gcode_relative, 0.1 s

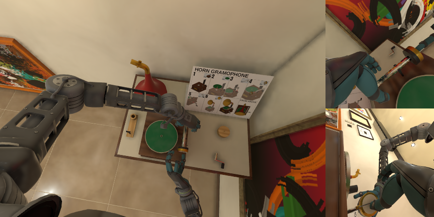R 290 -17 199, 97 24 1, -18 72 67, 66, tips 15 6 125, 24 87 125, 7 87 125, -10 40 66. L 436 -4 183, 1 3 -100, -14 99 3, 66, tips 15 -6 124, 21 -87 126, 4 -88 125, -13 -87 121. Base. Head 24 69. Camera 211 23 940, 33 15 -93, 41 -91 0

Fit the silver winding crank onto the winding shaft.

T1 G91 G1 X-10.4 Y-4.6 Z2.2 A0.0 B-1.9 C2.7 S65.9
T2 G91 G1 X1.1 Y1.9 Z11.0 A-0.6 B-0.7 C0.1 S66.6
